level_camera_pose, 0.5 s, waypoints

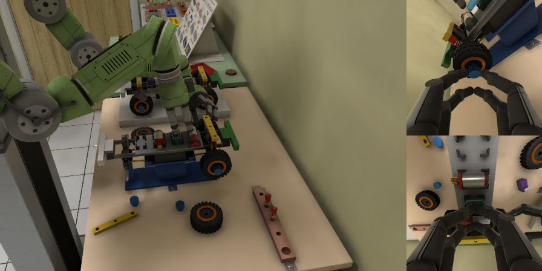R -55 506 742, 17 99 3, -17 0 99, 0, tips 19 -4 144, 18 5 144, -18 5 146, -18 -4 146. L 9 587 877, 39 40 -83, -69 72 2, 20, tips 18 18 147, 18 -18 146, -18 -8 144, -18 7 144. Base. Camera 670, 0 58 81, 100 0 0
R486626435517599503483500599000t500500500i500500500m500500500r500500500 L502647469539540417431572502020t500500500i500500500m500500500r500500500 B500500500

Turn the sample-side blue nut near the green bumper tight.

R486629435517598503483500599000t500528481i500459469m500458467r500542466 L499648469520543412403494475026t500502500i500497499m500494500r500506500
